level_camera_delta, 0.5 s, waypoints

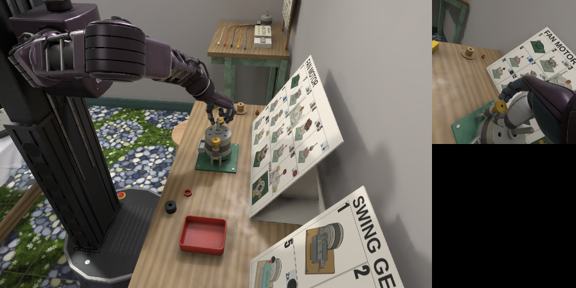R 14 469 692, 0 100 0, 94 0 33, 29, tips 13 19 104, 20 59 105, 6 61 105, -8 34 50, -18 33 45. Base. Camera 578, 0 63 78, 100 0 0

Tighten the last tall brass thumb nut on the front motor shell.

R500500500500499500491t500505500i500497501m499494500r500499506l501499505 B500500500
